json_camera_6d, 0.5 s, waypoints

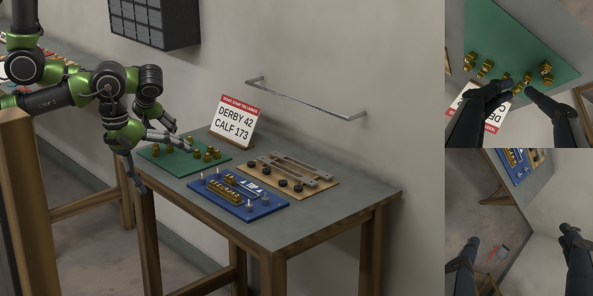R -133 44 1527, 70 62 35, 71 -67 -22, 126, tips 0 -75 146, 12 74 147, -12 74 147. L -177 -43 2098, 40 64 65, -87 6 48, 17, tips 0 18 145, 12 -17 147, -12 -17 146. Base. Camera 888, -4 -91 -41
{"right": {"position": [-0.133, 0.044, 1.527], "rotation": [-0.095, -0.403, 0.910, 0.707, -0.671, -0.223], "gripper": 0.126, "thumb": [0.000, -0.075, 0.146], "index": [0.012, 0.074, 0.147], "middle": [-0.012, 0.074, 0.147]}, "left": {"position": [-0.177, -0.043, 2.098], "rotation": [-0.274, 0.765, -0.583, -0.874, 0.055, 0.482], "gripper": 0.017, "thumb": [0.000, 0.018, 0.145], "index": [0.012, -0.017, 0.147], "middle": [-0.012, -0.017, 0.146]}, "base": [0.000, 0.000, 0.000]}

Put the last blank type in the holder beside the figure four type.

{"right": {"position": [-0.133, 0.044, 1.527], "rotation": [-0.095, -0.403, 0.910, 0.707, -0.671, -0.224], "gripper": 0.126, "thumb": [0.000, -0.075, 0.146], "index": [0.012, 0.074, 0.147], "middle": [-0.012, 0.074, 0.147]}, "left": {"position": [-0.217, -0.039, 2.147], "rotation": [-0.009, 0.771, -0.637, -0.947, 0.198, 0.253], "gripper": 0.018, "thumb": [0.000, 0.017, 0.145], "index": [0.012, -0.017, 0.146], "middle": [-0.012, -0.016, 0.146]}, "base": [0.000, 0.000, 0.000]}
